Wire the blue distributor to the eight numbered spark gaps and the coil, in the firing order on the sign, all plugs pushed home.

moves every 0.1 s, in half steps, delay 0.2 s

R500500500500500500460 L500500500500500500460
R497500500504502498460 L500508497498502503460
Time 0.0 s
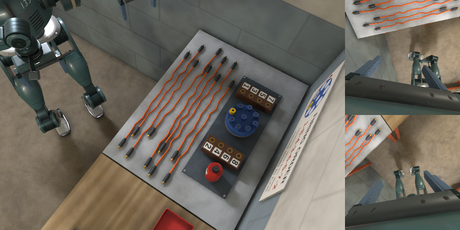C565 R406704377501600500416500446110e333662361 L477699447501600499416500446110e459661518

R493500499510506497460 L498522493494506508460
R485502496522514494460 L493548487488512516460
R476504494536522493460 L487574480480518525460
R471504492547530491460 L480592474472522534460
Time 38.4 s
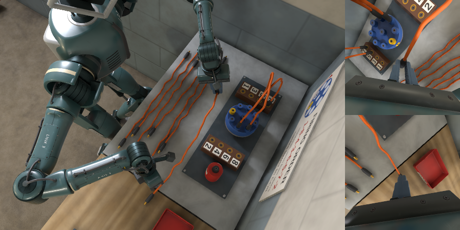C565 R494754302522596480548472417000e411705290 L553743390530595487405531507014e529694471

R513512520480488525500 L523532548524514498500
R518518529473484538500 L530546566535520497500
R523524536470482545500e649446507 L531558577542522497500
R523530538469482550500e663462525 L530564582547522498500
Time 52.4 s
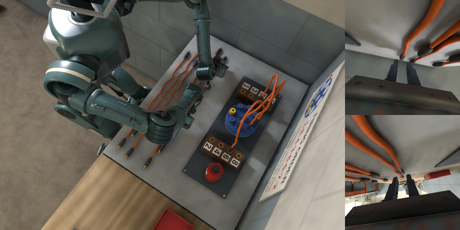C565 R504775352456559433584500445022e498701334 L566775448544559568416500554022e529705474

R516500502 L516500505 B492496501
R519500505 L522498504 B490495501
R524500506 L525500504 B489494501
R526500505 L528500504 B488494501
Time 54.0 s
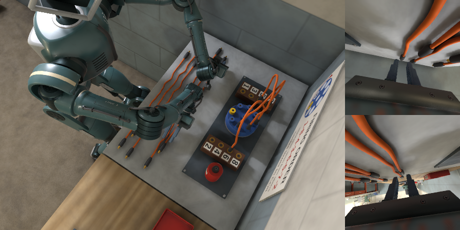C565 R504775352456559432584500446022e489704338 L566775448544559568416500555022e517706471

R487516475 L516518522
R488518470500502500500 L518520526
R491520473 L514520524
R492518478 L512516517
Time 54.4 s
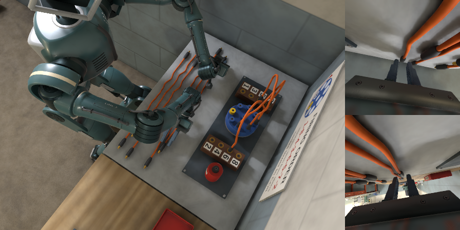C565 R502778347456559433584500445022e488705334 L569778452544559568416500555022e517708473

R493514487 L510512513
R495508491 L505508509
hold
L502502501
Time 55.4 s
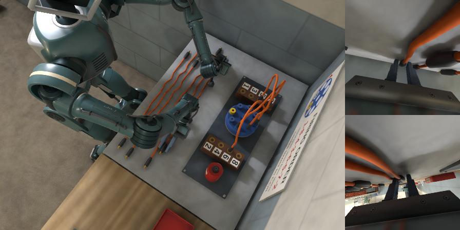C565 R500781343456559432583500445016e487706332 L571781455544559568416500555022e517709474

hold
hold
hold
L499502502
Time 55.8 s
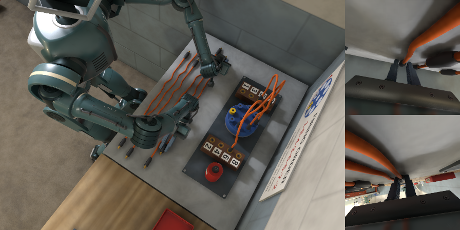C565 R500781343456559433583500445014e487706332 L571781455544559568416500555016e517709474

R498500499
R498498499 L497500500
R498486496502500497500 L496490495495498504500
R498466493507500491500 L494476485486498505500
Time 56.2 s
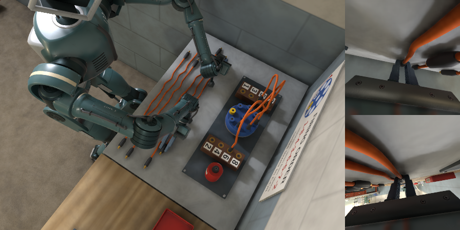C565 R500781343456559433583500445014e486706331 L571781456544559568416500555014e517709475

R498448483516502479500 L492462471475498506500
R498430473521504466500e447424421 L488450453462498506500
R501420463524508456500 L489442436450494506500
R504418455524512446500 L490440424441490505500e497466533
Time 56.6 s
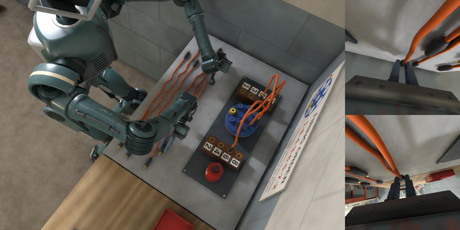C565 R500771340465572440582493444014e480695320 L569774450541571557415506553014e517703480

R513424454525516441500 L494444417436486504500e496472528
R520430457525518441500 L497450412436482504500
R530438468526522444500 L499458416438480505500
R540446481528526444500 L506462421438476505500
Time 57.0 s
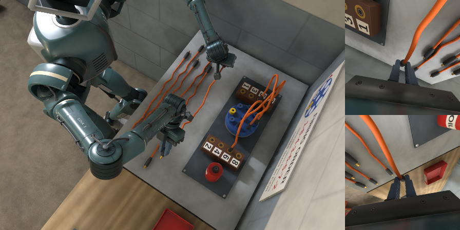C565 R502754330494590458569473432014e457684300 L568762432535591523410525537014e517698486

R550452504529528446500 L509466433438474508500
R559458528531528450500 L510470447441474510500
R570464554529528456500 L511476466449474511500
R575472576528530461500e538488519 L510480480455472513500
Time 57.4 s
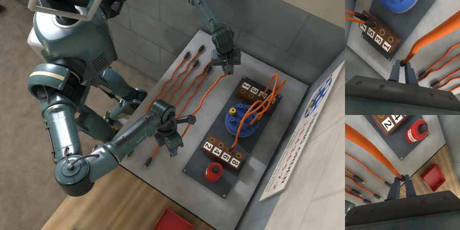C565 R513743330525594477541468414014e444685292 L570754418529595487405530507014e516701490

R577478593527528465500e558484532 L509486492459474514500
R577484603526526470500e571488542 L510488500462476513500
R581488605525524474500e579496551 L509492505467478513500
R585490603523524477500e582496561 L508492506472478514500
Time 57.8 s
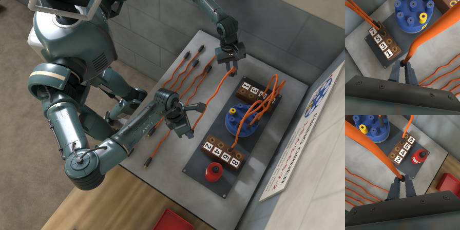C565 R529738349545589488515480403014e455682299 L572751415525589463404519480014e514706497

R588494596520524480500e583500572 L509496507475478513500
R594494591518524483500 L514498508479476511500
R599498574514528488500 L521500509484474508500
R607500555509532492500 L528500506489472504500
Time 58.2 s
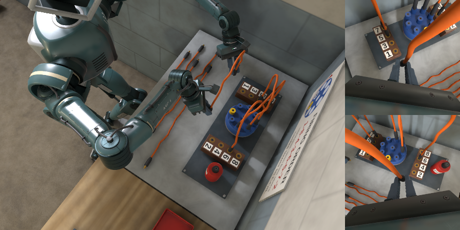C565 R547736370555583493495495400014e472682314 L574750417525583450408505461014e512709502

R608502533505530494500 L536504500493472502500
R606508513501526496500e550518592 L538510487497476500500e512494471
R598518495500518497500e539522581 L542520469500482500500
R587524482498510499500 L544526456501490498500
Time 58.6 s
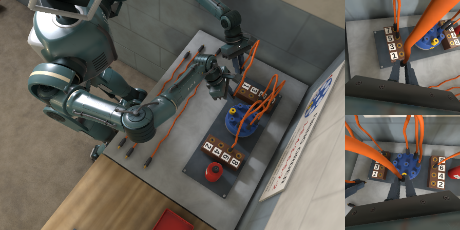C565 R570737379556581485474500404014e486686334 L581751417533581451417500444014e513709499

R572532475 L541534451
R561536476498502499500 L537536453
R549534479 L532534459
R538528484 L523528467
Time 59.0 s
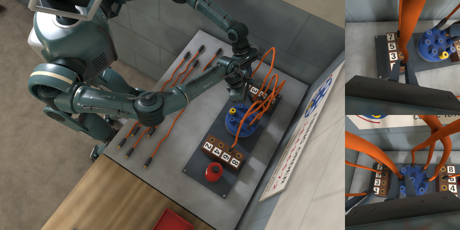C565 R586743376556581482469501405014e491694347 L590757407535581453420500440014e516712484

R527522488 L514520478
R516514492 L510512487
R506508495 L505506494
hold
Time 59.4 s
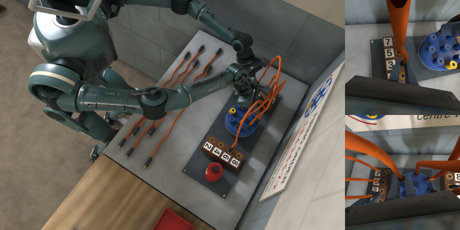C565 R592748374556581482469500405014e492699354 L594762402535581453420500440014e517714475

hold
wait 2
R501504498 L501504498
R501510498 L503508500
R500516500 L501514498
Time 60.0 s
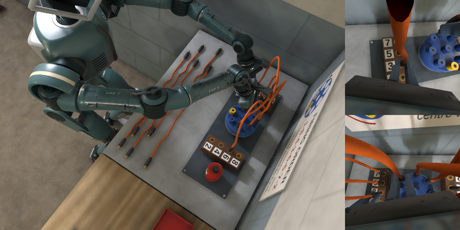C565 R592748373556581482469500405014e493700354 L594763402535581453420500440014e517715475

R498518499 L500516500
R498520499 L500520500502498501500
R498524499500500503500 L500524503
R500528500 L499528502502500504500
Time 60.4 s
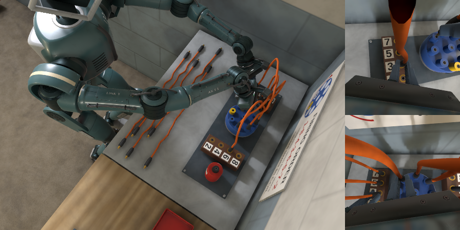C565 R592752373556581482469500405014e493701354 L594766401535581453420500440014e516716474

R500538500501500506500 L498540503504502505500
R498544499501500508500 L496548505505500506500
R498552499503500510500 L496556505507500508500
R500552500 L496556505
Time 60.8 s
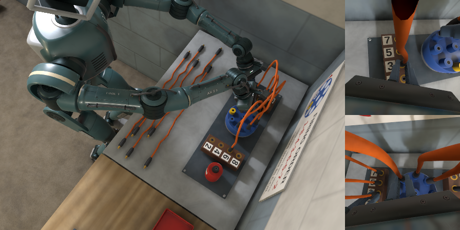C565 R592754373556581481469500405014e493703356 L594767402536581453420500440014e516718472

R500540500 L496544505
R500528500501500506500 L498530503505500506500
R500514500500500503500 L499514502505500504500
R500504500e500488490 L500504500503500502500
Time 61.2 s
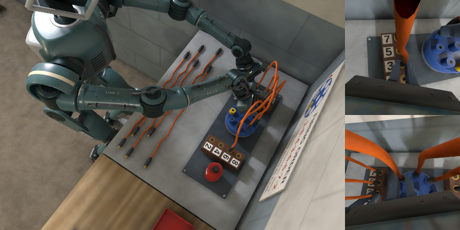C565 R592755373556581481469500405014e493704356 L594769402536581453420500440014e516718472

R500496500502500501500 L500496500502500501500
R500494500 L500494500
Le501490498
hold
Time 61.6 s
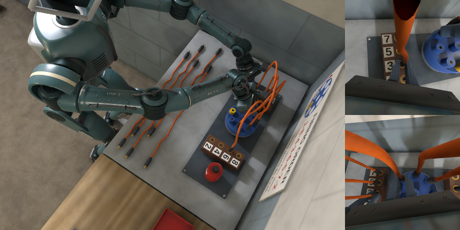C565 R592755373556581482469500405014e493702354 L594769402535581453420500440014e516718474

hold
R499498502 L500498500
hold
hold
hold
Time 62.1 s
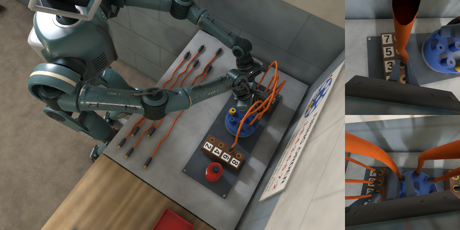C565 R592755373555581482469500405014e493702354 L594769402535581453420500440014e516717473

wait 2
R500498500
hold
R500498500500500500510 L500498500500500500510
R500500500500500500508 L500500500500500500508
hold
L499504502
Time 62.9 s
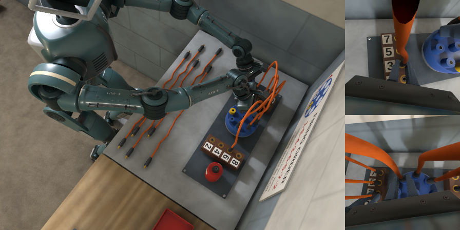C565 R592754373555581482469500405022e493702355 L595768401535581453420500440023e516717473

hold
R498498499 L499498502
R498494499 L499494502
R496486502 L498486503
R492478504 L495478506
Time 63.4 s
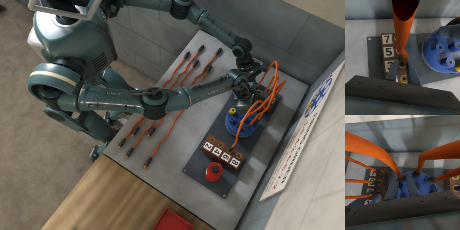C565 R592754373555581482469500405022e493702354 L594768402535581453420500440022e516717473

R482466507 L489464514
R470458510 L482454524
R456450514 L472450536
R441450520 L462450549500502500500
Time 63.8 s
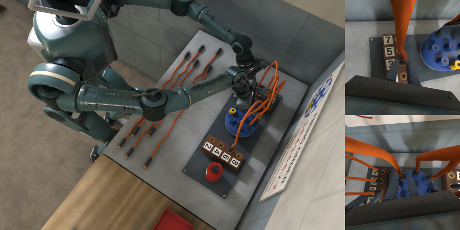C565 R589749374556581482469500405022e492697349 L593762404535581453420500439022e516714480

R424458520500496500500e475450440 L456456554498504499500
R408466518500490500500e470450434 L452464552500508500500
R395476505499482502500 L452474539502516501500
R392486490499474502500 L454484520502524501500
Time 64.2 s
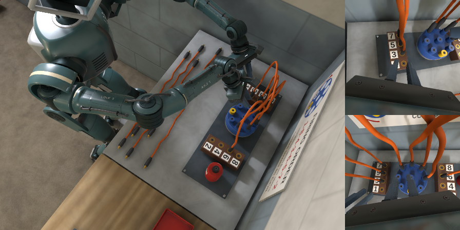C565 R576739378557581483471500404022e487687336 L584752414535581453419500441022e514711497

R392496467496470505500 L462496503504528498500e494492521
R389502447491468511500e428488404 L471500495511530496500e499490502
R395506429485468516500e425488414 L479502491519528492500e505488486
R402508414478468521500e421490422 L483504489526528490500
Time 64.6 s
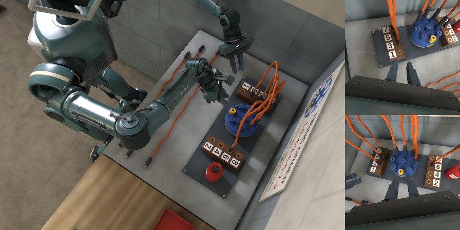C565 R553736374558581492490497401022e474683316 L575749417528582449410503456022e512709502

R409514405474468528500e425496434 L485508491534528486500
R411516399468466531500e426494445 L488508493539528485500
R415520401466466537500 L484512498545528484500
R417524411465466542500 L479516504549530485500
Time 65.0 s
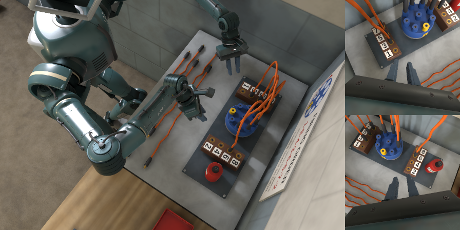C565 R532738355547588490515481403022e458681301 L572750416525589462404518478022e514705496

R419530425466466547500 L470520512554530486500
R420534443466466550500 L463522519557528488500
R421540462467468553500 L455526526559526492500
R422546477467470556500e533494520 L450528532560524494500
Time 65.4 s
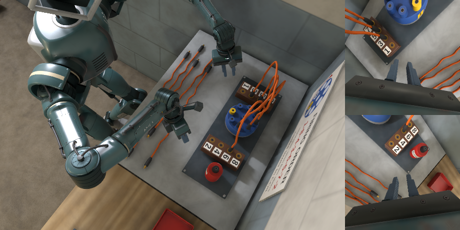C565 R515743337524594475545467417022e451682297 L566754417529595491405530508022e516700488

R427552489470474558500e550498531 L451532538561522496500
R432554496472478559500e563508539 L450536542562520498500e499492449
R440562502471484561500 L454542543564516499500e501500443
R451568508471486561500 L464546543562512498500
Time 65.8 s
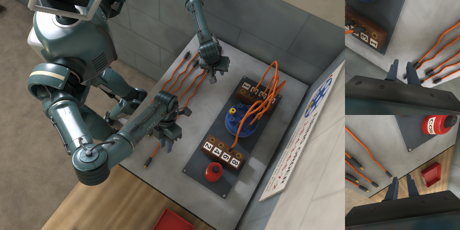C565 R499753333494589455573474437022e460682302 L556760424535590528410523537022e517697478

R467570513474490553500 L476548537555506497500
R479568514475494542500 L486546532548504497500
R489556514480498530500 L493536525536502495500
R497538510487500517500 L499526517522502494500
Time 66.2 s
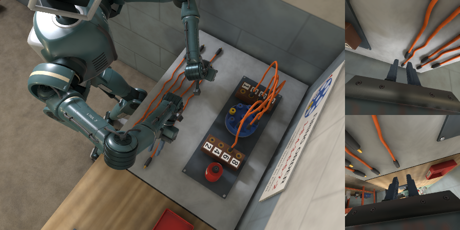C565 R490768335465569437585495448022e477693316 L549770432539569561414505550022e517702465

R499522507 L501514508
R499508502499500502500 L500506503501500498500
R500502500
hold
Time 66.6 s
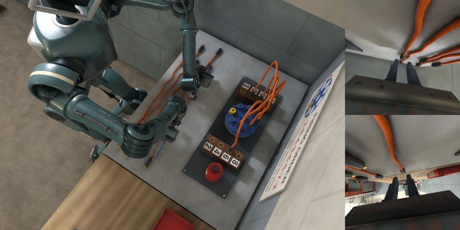C565 R489775337458559431586500448022e482699322 L549775435542559569414500551022e516706462

L500500500500500500500
R499502494 L503502502
R495508486 L508508509
R490516477498500499500 L515516514
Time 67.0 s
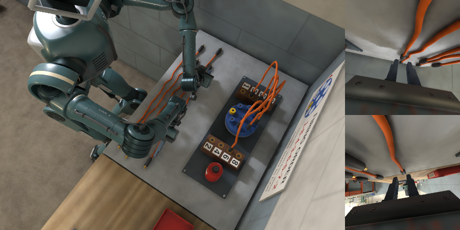C565 R489775336458559431586500448022e481699322 L549775436542559569414500551022e516706462

R486522472 L520522520
R487522475 L520522520
R486518479 L517520518
R489514484 L512514514
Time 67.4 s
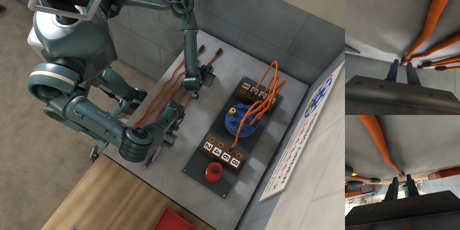C565 R487779331458559431586499448022e479700319 L552779439542559569414500551022e517708464

R493510489e496498495 L507510511
R496506495e500494500 L504506505
Re500498500 L502504501
L502504501
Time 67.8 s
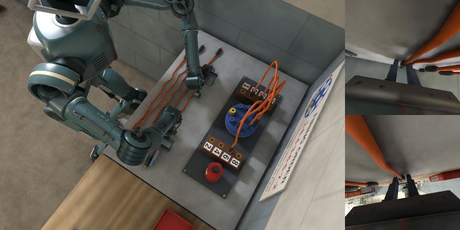C565 R485781329458559430586499448022e479700318 L554781442542559569414500551022e517709465

hold
hold
R500502497500500500478 L502504501500498500478
hold
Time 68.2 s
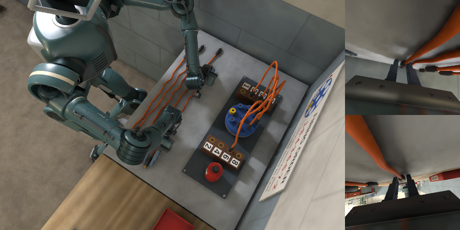C565 R485781329459559430586499448022e479701318 L554781442542559569414500551022e517709465

R498502499502500501500
hold
hold
L502502501499502502500
R500498500503500500500 L502498501
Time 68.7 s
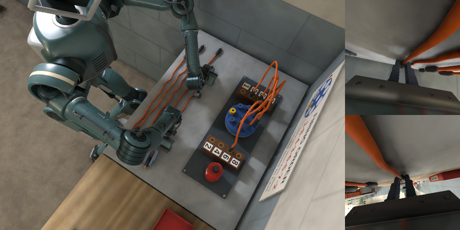C565 R485781329459559430586499449014e479701317 L554781442541558570414500550014e517709465

R502486501506500495500 L501482498492500504500
R506472502511502489500 L502460494484498505500e505462529
R516456502518504476500 L508436486469498504500
R524444501525506464500 L517420478455496506500
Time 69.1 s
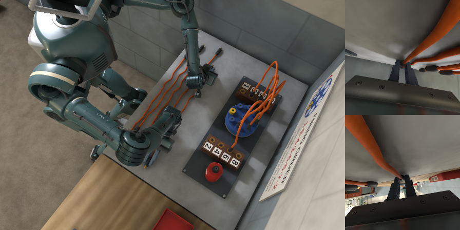C565 R485780329460562432586499449014e476698314 L554779441540562567414501551014e517705468

R538440499529508452500e427440441 L527414468444492504500
R551440496531512443500e415450440 L536414460435488503500
R562446498532516439500 L541424451432484503500
R570450498534520440500 L543428445430480502500
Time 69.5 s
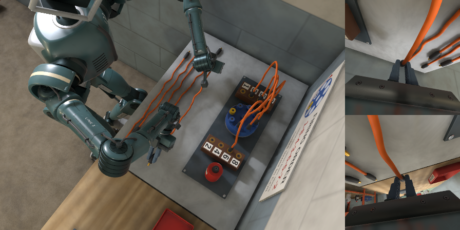C565 R492768329479583448581485443014e461686302 L559762436536583543412516544014e517695483

R574456506534524443500 L539438439434476504500
R575460515536528444500 L535444438434472507500e496502522
R573468526539530447500 L525454441434468510500
R569472538541532451500 L513458444437466512500
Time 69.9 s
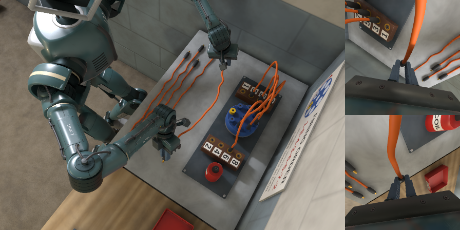C565 R507757329512595472560470426014e447686293 L567747424531595503406530518014e516694490

R564478552541536453500 L499468446439464516500
R564480562541538456500 L490474447443462519500
R562486560539542462500 L494482445448458518500
R561492549533546470500e537508514 L504488442458456515500e501512493
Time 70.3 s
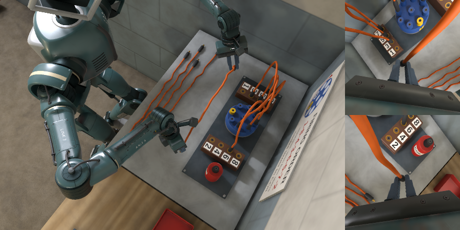C565 R521751339542591494529480406014e444690291 L570739412526590466404520480014e515699494

R565502530522544479500e551502522 L522498439471458511500
R569508513513538487500e560502531 L536506437485462506500
R570518498506526495500e554510529 L546520437493474502500
R570526491501514498500e550510531 L546526440497486500500
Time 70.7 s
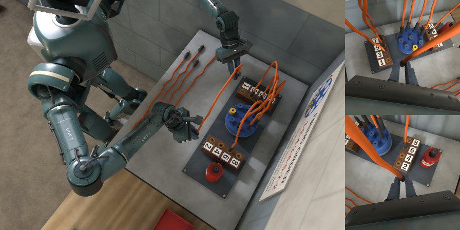C565 R535750348558582496496498400014e454691296 L572737400531582451414501448014e516700488

R567532489500506500500 L543532445500494500500
R561536489 L538536451
R547534491 L531534460
R536528495 L523530470500500497500
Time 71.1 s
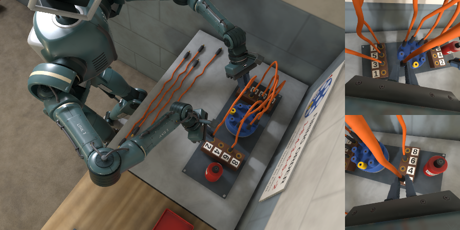C565 R550756346558581492486500401014e464694303 L582743387534581453420499440014e517704471

R525520497500500497500 L516520479
R512512497 L509512489
R506504499 L504506495
hold
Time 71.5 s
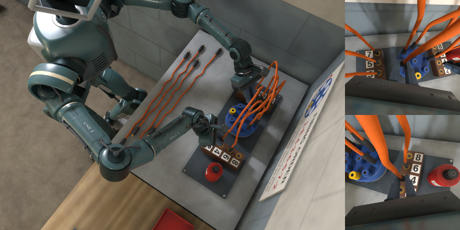C565 R557762345558581492486500401014e467697305 L587748382535581453420500440014e517706463

R500500500
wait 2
R500504500 L500504500
R501510498 L500510500
R501516498 L501516498
